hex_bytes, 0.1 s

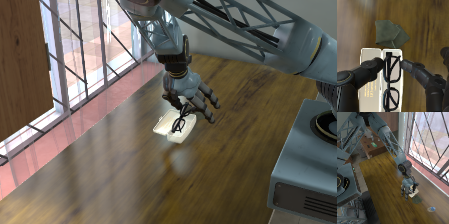R 64 675 1287, 18 89 43, 92 0 -39, 29, tips 0 -29 176, 30 94 176, 0 24 178, -30 94 176. Camera 752, 0 48 88, 100 0 0

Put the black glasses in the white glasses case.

7D97FF84C800800800E8A800800800800800800800800800800800800
